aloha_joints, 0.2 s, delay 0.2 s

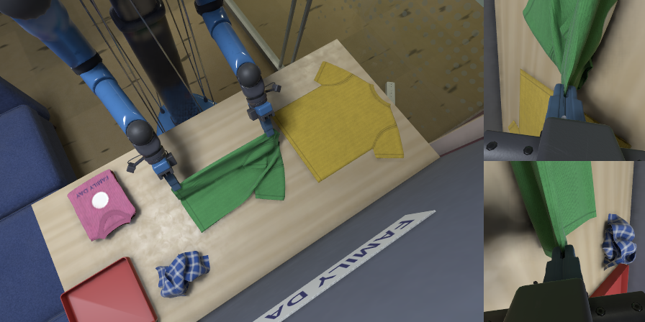R joints -8 -25 121 -7 -54 -80, 430 -189 85, 67 -1 -74, 74 0 67, 4. L joints -6 -25 121 -5 -54 -83, 430 194 86, 67 0 -74, -74 0 -67, 4. Torso joints 736. Base. Camera 708 -89 993, -25 15 -96, 52 85 0
[-0.103, -0.430, 2.107, -0.081, -0.950, -1.447, 0.04, -0.138, -0.432, 2.103, -0.123, -0.944, -1.400, 0.04, 0.736, 0.000, 0.000, 0.000]

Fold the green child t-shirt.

[-0.115, -0.494, 2.063, -0.100, -0.842, -1.419, 0.00, -0.158, -0.493, 2.058, -0.152, -0.839, -1.355, 0.00, 0.736, 0.000, 0.000, 0.000]
